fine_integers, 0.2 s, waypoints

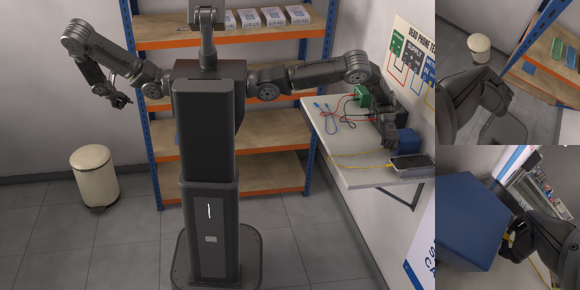R 86 -705 28, -6 2 -100, -98 -17 5, 5, tips 15 27 90, 15 51 92, 5 37 53, -9 36 47, -18 35 43. L 273 394 113, 25 -78 -57, -53 -60 60, 0, tips 18 -37 68, 15 -40 105, 5 -37 63, -8 -33 56, -19 -32 50. Base. Camera -1220 -173 1026, 79 10 -60, 9 -99 -4
8606,-70472,2796,23850,-20160,-918,485,1468,2680,9020,1530,5105,9158,523,3744,5263,-856,3585,4698,-1837,3496,4301,27257,39381,11318,21865,-4946,5920,0,1793,-3720,6784,1482,-4008,10462,500,-3676,6273,-815,-3344,5559,-1906,-3233,5020,0,0,0

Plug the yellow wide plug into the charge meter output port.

8713,-70659,2781,23736,-20239,-843,0,1647,4328,8119,1887,3403,7955,523,3746,5255,-867,3595,4670,-1812,3501,4314,27279,39333,11335,21874,-4948,5917,0,1792,-3729,6790,1482,-3991,10483,500,-3655,6284,-822,-3354,5587,-1894,-3233,5099,3,-6,3
